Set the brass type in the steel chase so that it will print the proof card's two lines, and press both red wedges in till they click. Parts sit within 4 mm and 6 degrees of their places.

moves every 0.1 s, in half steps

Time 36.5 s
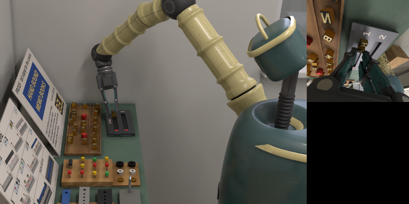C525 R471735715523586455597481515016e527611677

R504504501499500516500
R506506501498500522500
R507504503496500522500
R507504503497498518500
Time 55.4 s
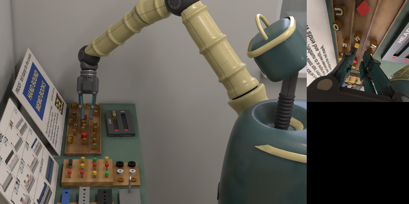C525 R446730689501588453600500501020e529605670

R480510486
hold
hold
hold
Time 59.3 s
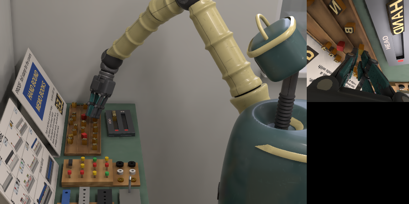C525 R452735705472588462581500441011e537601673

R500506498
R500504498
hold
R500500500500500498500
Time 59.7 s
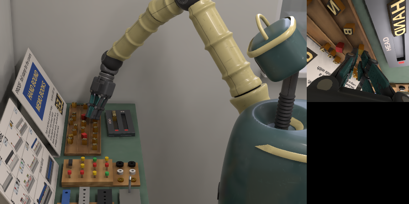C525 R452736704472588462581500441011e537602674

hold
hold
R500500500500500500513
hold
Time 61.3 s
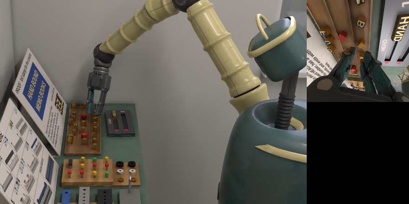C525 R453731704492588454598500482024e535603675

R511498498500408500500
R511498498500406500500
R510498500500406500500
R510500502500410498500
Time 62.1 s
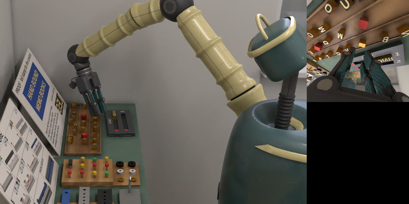C525 R457731705537588472559501580024e526613678

hold
hold
hold
R502508500
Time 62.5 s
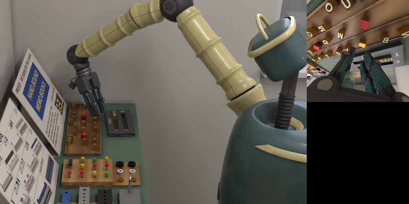C525 R457731704537588472559501581024e525613678

R502518502
R502522500
R500520500
R500514498
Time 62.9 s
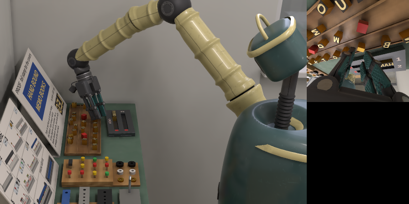C525 R457736705538588472559501581024e524615679

R500506498500498500476
hold
hold
R500500500
R500498500
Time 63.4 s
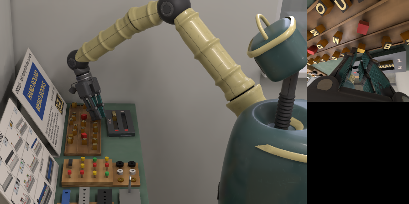C525 R457737705538588472558501581016e524615679

R500490500
R500482500
R500470498
R504462499500508498500
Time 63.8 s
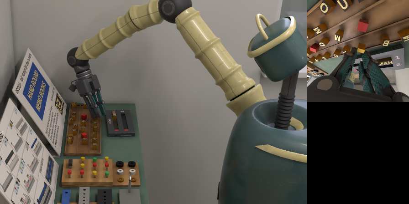C525 R457733705538588472558501581016e525614678

R531462500508544491500
R559470501516584483500
R570492505514600478500
R566514508510594478500
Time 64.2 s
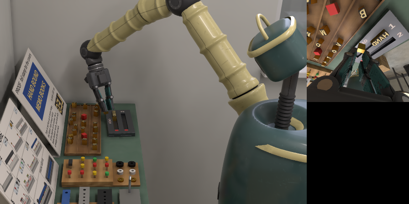C525 R467727705530587461591487540016e531606673

R539518507505558485500
R512506502501520494500
hold
hold
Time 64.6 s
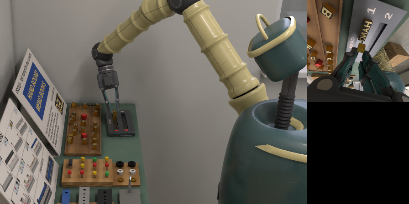C525 R472730706525586456597480515016e531605673

R500500500
R500504500
R500508498
R500510498
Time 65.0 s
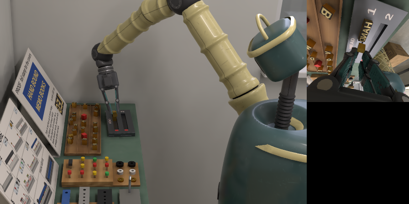C525 R472731706525586456597480515016e531605673

R500510498
R500510498
R500510498
R500508500
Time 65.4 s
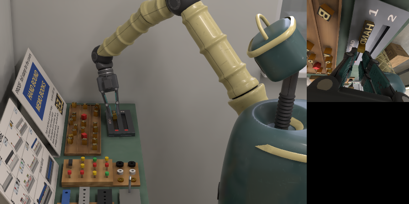C525 R472733706525586456597480515016e530606673

R500506500
R498506500
hold
R498502500500500502500
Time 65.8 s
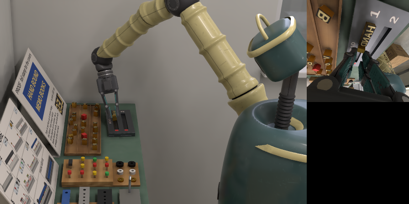C525 R472735706525586456597480515016e530607674

R500502498499500506500
R502504498498500512500
R506506501499500518500
R507506503498500522500
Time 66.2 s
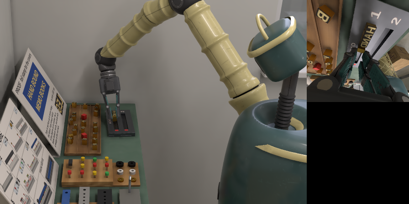C525 R473736706518587455598488515016e534605677

R507504503498500520500
R506504503497500514500
R503504505499500508500
R502502502499500504500
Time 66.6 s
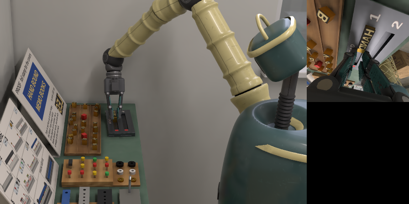C525 R474737707508588453599499516016e541604683

hold
hold
R500500502500500500510
R500500502500500500508
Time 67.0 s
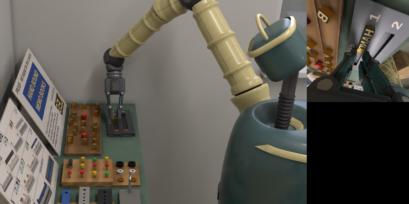C525 R474737707507588453599500516020e541604683

R500500500
hold
R500496498
R500490498
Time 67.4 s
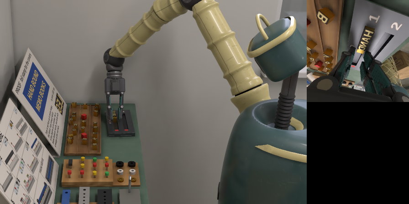C525 R474737707507588453599500516024e541604683

R500482500
R500474498
R478470508500514500500
R438470527500540500500
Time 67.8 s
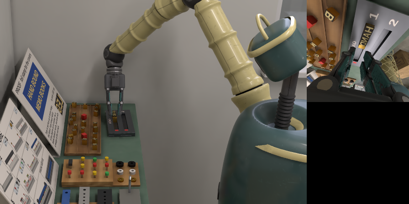C525 R472732708505588453599500511024e543602682

R409482542500556500500
R400502544500562500500
R422512534500548500500
R462508515502524502500
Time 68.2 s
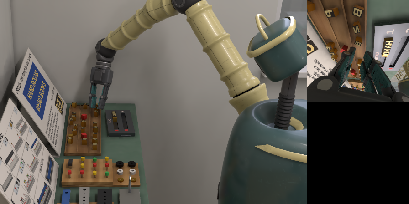C525 R453731717488588454596499472024e535608681

hold
hold
hold
hold
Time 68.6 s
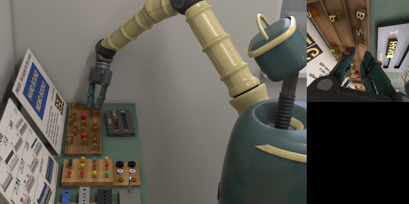C525 R452731717485588455595500469024e535607681

R500508500
R500516500500502500500
R500520500
R500518500
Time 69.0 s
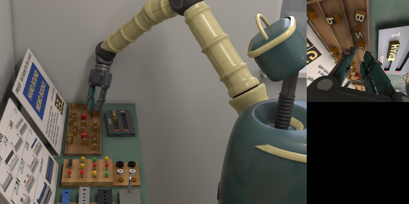C525 R452734717485588455595500468024e534609682

R500512500
R500506498500500500476
R500502498
hold
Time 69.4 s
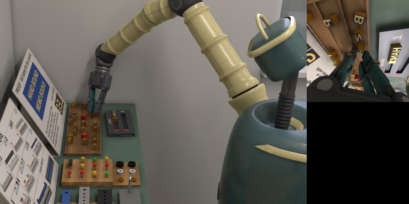C525 R452736717485588455595500468016e533610683

R500500500
R500498500
R500492500
R500482498
R500470498
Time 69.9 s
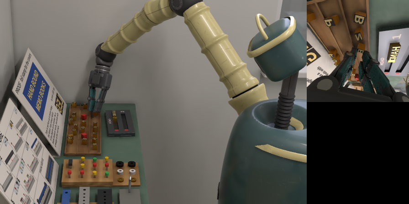C525 R452735717485588455595500468016e534609683

R507462493498496498500
R540460473496474487500
R575468449496450479500
R592494436497438473500e483486452
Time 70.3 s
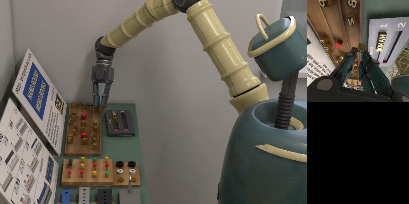C525 R460727712500588452599492486016e536605678

R587516439499440471500e469496449
R554518463499460482500
R519508487500484492500
hold
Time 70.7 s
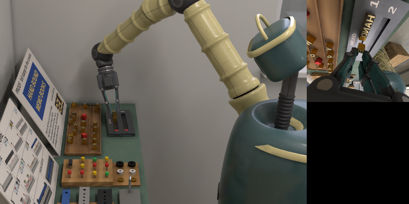C525 R473729704525586456597480515016e532604671

hold
hold
hold
R502502500
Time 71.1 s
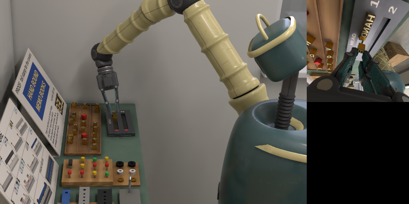C525 R472730704526586456597479516016e532604671

R502506498
R500510498
R500510498
R500510500
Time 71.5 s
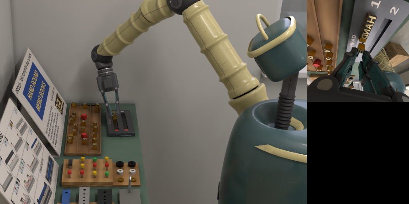C525 R473732703526586456597479515016e531605672

R500510500
R500508500
R500508498
R500506498
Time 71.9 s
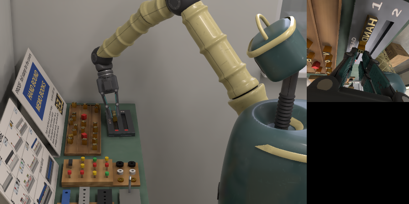C525 R473734704526586456597479515016e530606672

R498504500
R496502499500500502500
R498502498499500504500
R502502498500502510500
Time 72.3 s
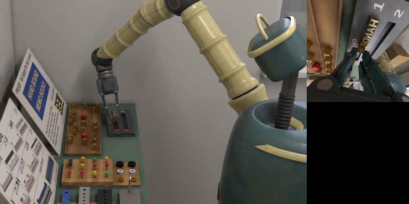C525 R472735704525586456597480515016e530606673

R504504501499500518500
R507504503496500522500
R507506503496500520500
R506506503499500518500
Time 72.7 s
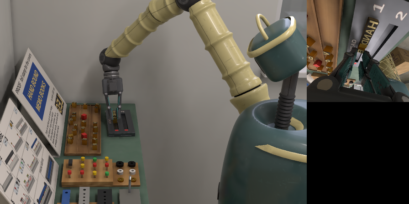C525 R474736704511588454599496515016e540603680

R504504503500500512500
R502500502499500506500
R502502502
hold
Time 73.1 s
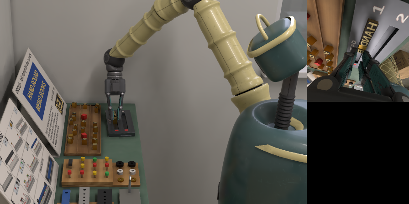C525 R474737704507588453599500515016e542603682

hold
hold
R500500500500500498510
R500500500500500498508
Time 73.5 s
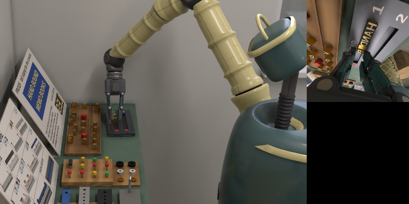C525 R474737705507588453599500515025e542603682

hold
hold
hold
R500494500
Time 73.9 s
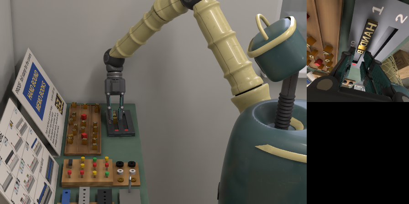C525 R474737705507588453599500515024e542603682

R500488500
R500480498
R499476496
R488474490500496500500
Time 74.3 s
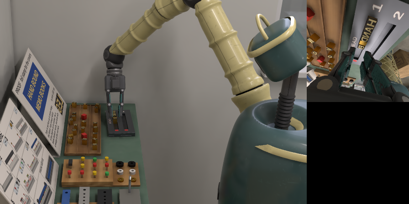C525 R474732704508588453599500516024e543601680

R472474478500490500500
R447480455500482500500
R424488437500476500500
R410496426500470500500
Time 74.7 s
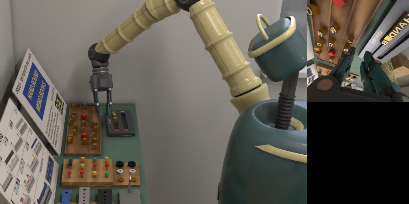C525 R461728694515588455595500530024e537602675

R405500423500468502500
R407504423500468502500
R415506431500472500500
R438512450500480500500
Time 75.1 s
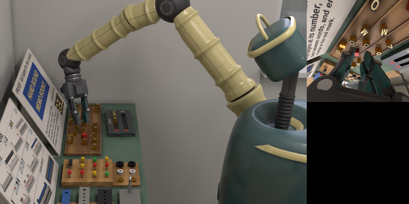C525 R441729678525588460586500551024e522610666

R463514469500488502500
R486508487
R497502495
hold
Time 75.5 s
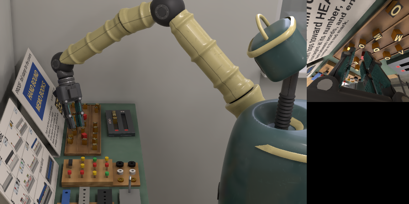C525 R438731675525588460584500554024e517613664

hold
R502508502
R502516502
R500520502
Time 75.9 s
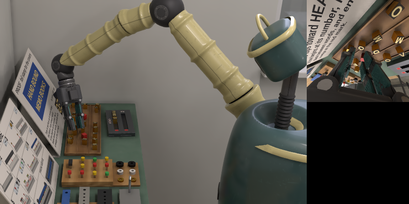C525 R438734676525588460584500554024e516614665

R500518500
R500512498
R500506498500500500476
hold
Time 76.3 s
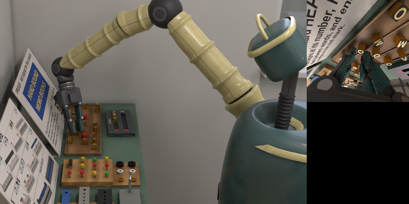C525 R438736676525588460584500554016e516615665

hold
hold
R500498500
R500490500
R500480500
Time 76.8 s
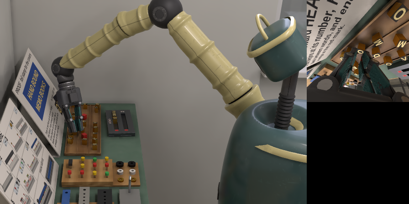C525 R438735676525588460584500554016e516615665

R500470498
R504464501
R513464507500504498500
R527470517503510496500
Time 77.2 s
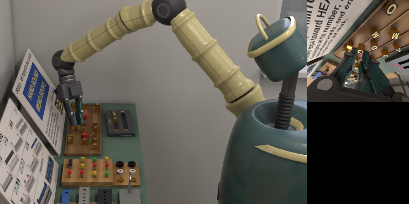C525 R440728677525588460585500553016e519611664

R552480536503518493500
R573488553504524489500
R586496561507528485500
R592502564507532483500
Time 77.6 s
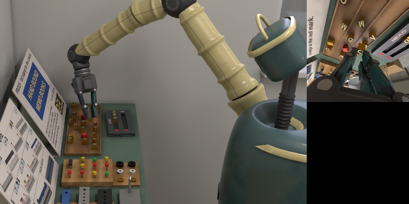C525 R454726687525588459592492537016e527605666

R590506562505530483500
R584508561505528485500
R561514544502520488500
R536516525501512492500
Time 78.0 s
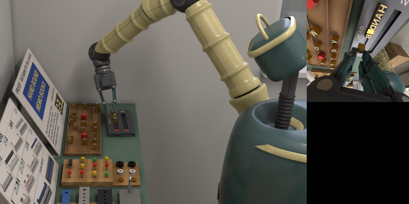C525 R471728699525586456597481518016e533602670

R516512511
hold
hold
hold
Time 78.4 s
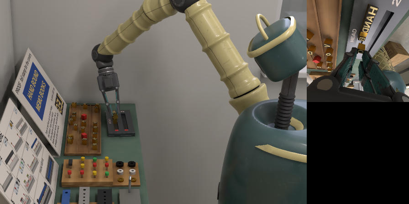C525 R473729701525586456597479516016e533603671

hold
R500504498
R500508498
R498510498
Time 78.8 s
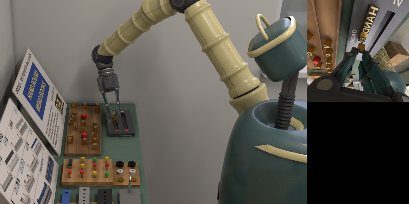C525 R473731700525586456597479516016e533603671

R498510500
R500510500
R500510498
R500510498
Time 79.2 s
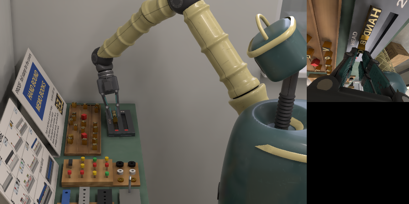C525 R473733700525586456597480516016e532604671

R500508500
R500504500
R498502498
R496502497500502502500
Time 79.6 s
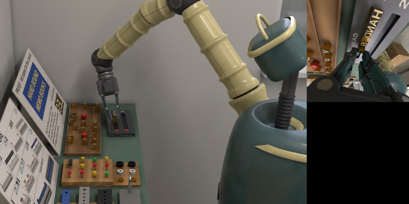C525 R473734700525586456597480515016e531605672

R498502500501502506500
R502504500500500512500
R506504501497500518500
R506506501496500520500
